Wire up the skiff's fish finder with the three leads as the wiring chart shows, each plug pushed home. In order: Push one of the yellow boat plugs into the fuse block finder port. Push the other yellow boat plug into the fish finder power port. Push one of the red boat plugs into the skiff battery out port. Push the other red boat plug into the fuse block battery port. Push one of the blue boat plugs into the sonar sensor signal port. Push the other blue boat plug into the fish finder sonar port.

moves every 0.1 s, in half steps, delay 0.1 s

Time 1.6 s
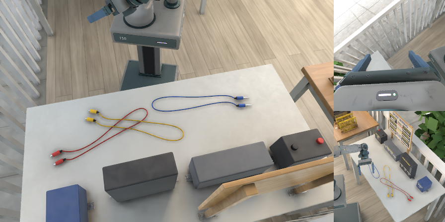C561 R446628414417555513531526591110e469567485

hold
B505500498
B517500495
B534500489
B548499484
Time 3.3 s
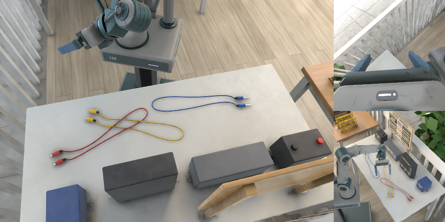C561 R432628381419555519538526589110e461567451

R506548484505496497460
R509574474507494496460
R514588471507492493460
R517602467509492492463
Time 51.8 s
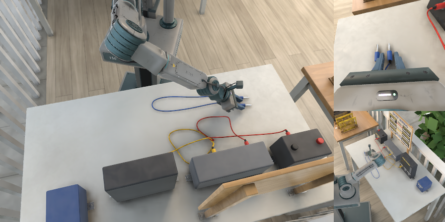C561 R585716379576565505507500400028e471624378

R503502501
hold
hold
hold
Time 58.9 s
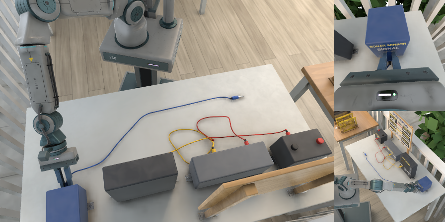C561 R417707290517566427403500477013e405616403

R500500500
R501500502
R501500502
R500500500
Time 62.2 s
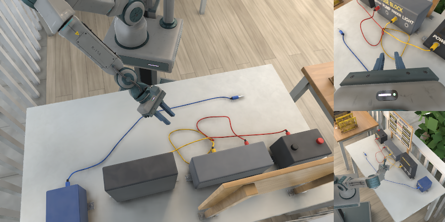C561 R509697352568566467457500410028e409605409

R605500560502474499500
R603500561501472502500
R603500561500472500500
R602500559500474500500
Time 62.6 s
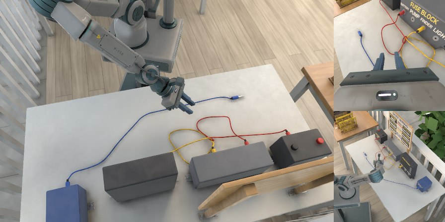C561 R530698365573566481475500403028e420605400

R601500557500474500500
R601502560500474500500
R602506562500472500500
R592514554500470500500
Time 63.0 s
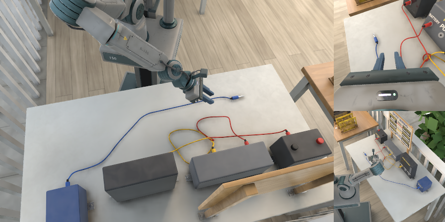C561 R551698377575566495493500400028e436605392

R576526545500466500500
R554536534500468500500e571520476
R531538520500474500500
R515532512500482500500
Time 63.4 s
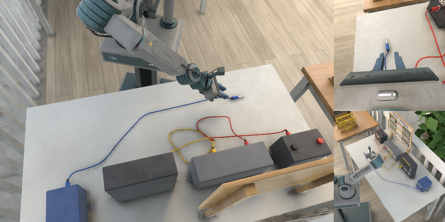C561 R565704385574566511515500401028e454607387

R509522506500486500500
R505512504
hold
R498502501
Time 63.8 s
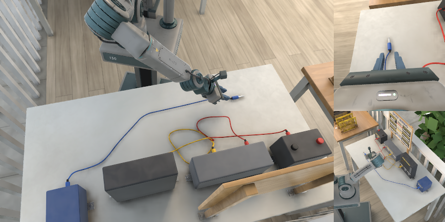C561 R567708386573566517523500403028e459610385

hold
R500500500
hold
hold
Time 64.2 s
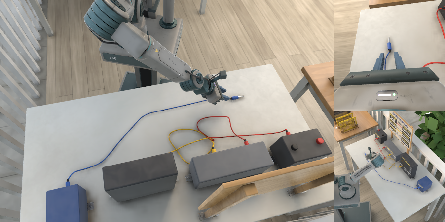C561 R567708386573566517523500403028e459610385

hold
R519510504500498500500
R536520507
R550528510
R547528509
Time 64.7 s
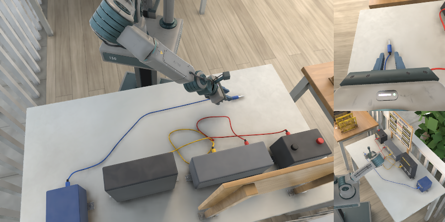C561 R571710387573566518524501403028e462612384

R537526509
R526524507
R517516503
R512510504
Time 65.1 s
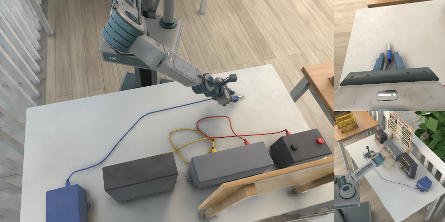C561 R578716389573566518524501403028e469618380

hold
R503502501
hold
hold
hold
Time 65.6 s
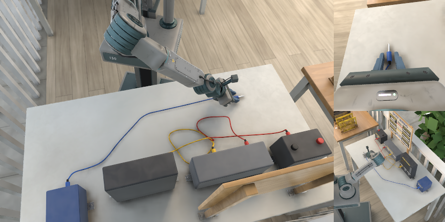C561 R580716389573566518524500403028e471620380

R498500501500500500472
hold
R500500500
hold
R500486500500502500500
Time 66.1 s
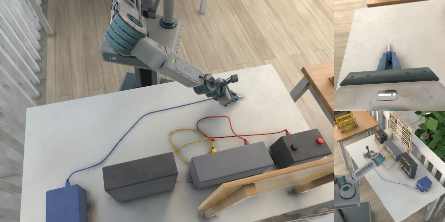C561 R580716389573566518524500403013e471620380

R499462498500510500500
R489438491500518500500
R475420481499528498500
R449428467500534500500
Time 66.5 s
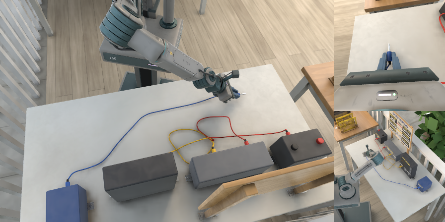C561 R578708388574566512515500401013e468615382

R418452454500536500500
R400478444500534500500
R392494440500534500500
R392500440500532500500
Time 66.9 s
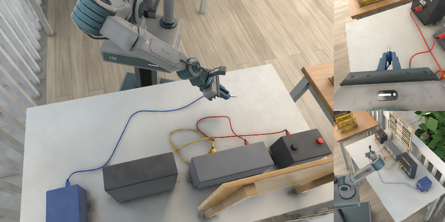C561 R562699378575566493491500400013e450608387

R392502443500532500500
R391504441500532500500
R391504441500532500500
R391502441500532500500
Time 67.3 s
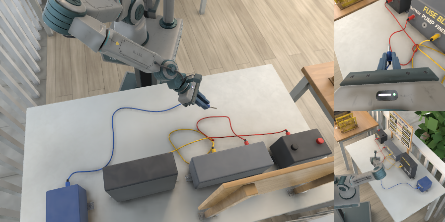C561 R540700366571566476468500405013e429611391

R389502442500532500500
R389502442500532500500
R388504440500532500500
R389504442500532500500
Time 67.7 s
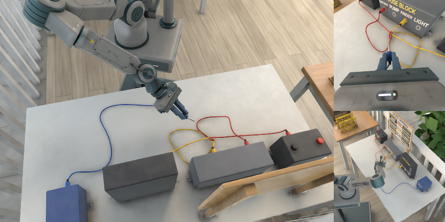C561 R517700355564566461448501414013e412613399

R389504442500532500500
R389502442500532500500
R388502440498532501500
R386502442498532501500
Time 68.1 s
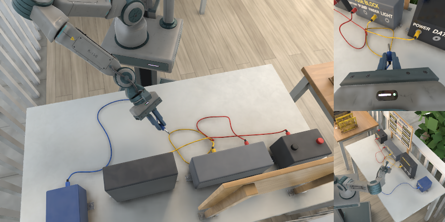C561 R495701343555566448431501428013e400614409

R387504443500532500500
R389504439500534500500
R393508437500536500500
R410512435501536502500e481526501
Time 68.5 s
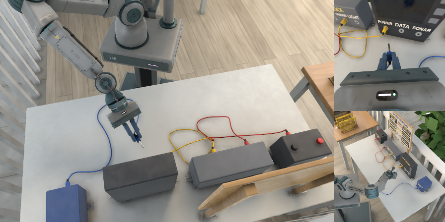C561 R472702331541566437416500446013e394615416

R437516434501538502500e489536481
R464518440498534501500e501540466
R485518450498530501500e508538461
R496514462500522500500
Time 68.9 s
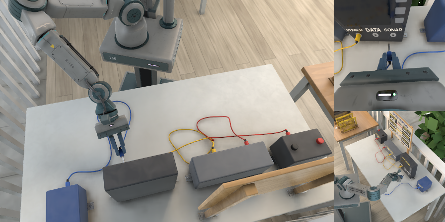C561 R460705318525566429405500468013e392621414

R502510474500516500500
R503506486
R501502494
hold
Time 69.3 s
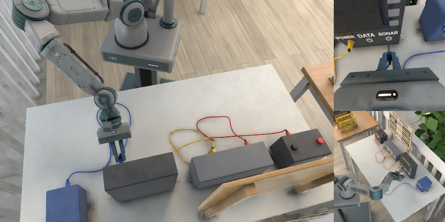C561 R460707313518566427403500477013e393625408

hold
hold
R501500502500502500500
hold
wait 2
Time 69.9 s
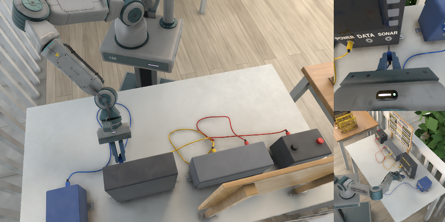C561 R460707313517566427403500478013e393626408

R503500486501500502500
R504500473
R506500469503502501500
R504500478
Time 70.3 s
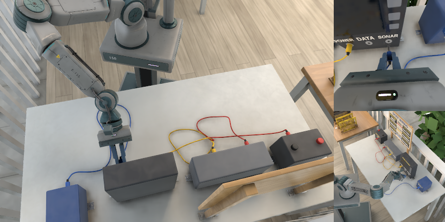C561 R461707310517566427403500478013e395625406

R504498481500500500500
R505500479
R504500478
R504500478
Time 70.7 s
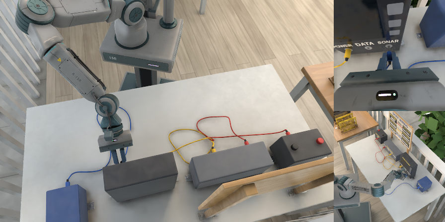C561 R462707306517567427403500478013e398625403

R505500475
R505500475
R505500472e509512484
R507500467
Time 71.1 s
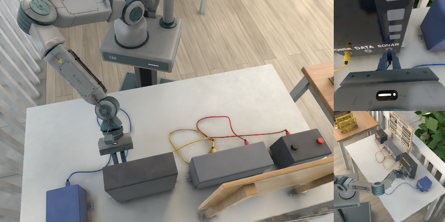C561 R462707304517568428403500478013e401624401

R506500469
hold
hold
R502498492
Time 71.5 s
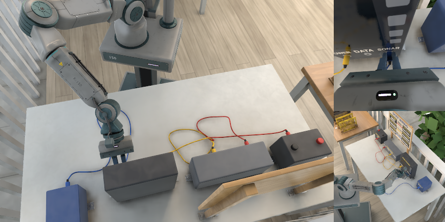C561 R463707301516568428402500478013e402625400

R500498500
hold
R498498501
hold
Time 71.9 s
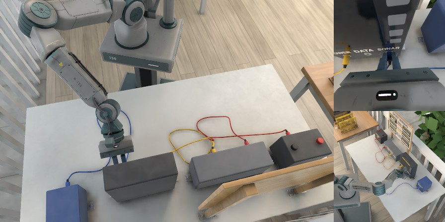C561 R463707301516567428402500478013e401625400

R500498500
hold
R500498500500500500523
hold
hold
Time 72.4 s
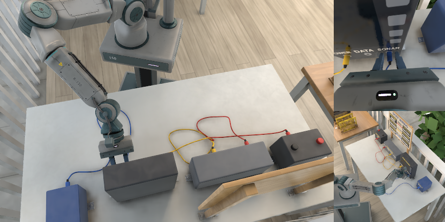C561 R463707301517567428403500478036e401625400

hold
R497492509
R494476523
R490456543
R487442559
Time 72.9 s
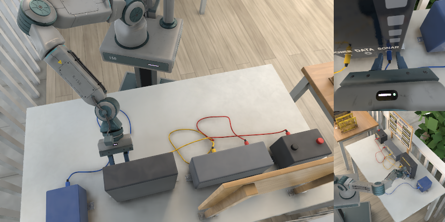C561 R462705303517567428403500478036e401623402

R484432569
R482426577e490426582
R482428577500500500500e496428587
R483436572e505430586
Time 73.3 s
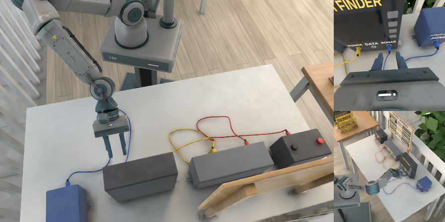C561 R459692316516567428402500478036e398609415

R487446559e513438573
R491458544e515450558
R493474529e511468538
Re508484519
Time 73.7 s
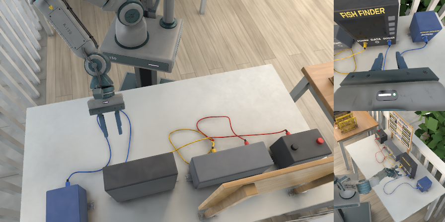C561 R456681329516567427402500478036e400597431

hold
hold
hold
hold
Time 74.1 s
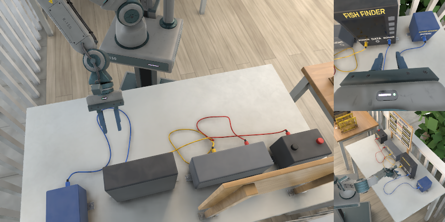C561 R456680330517567428403500478036e401595433

hold
hold
hold
hold
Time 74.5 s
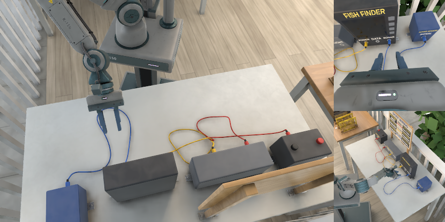C561 R456680330517567428403500478036e401595433

hold
hold
hold
hold
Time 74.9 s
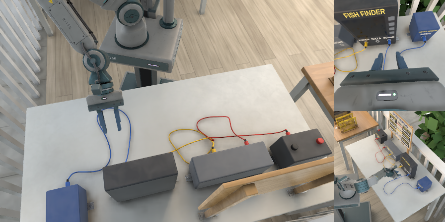C561 R456680330517567428403500478036e401595433

done
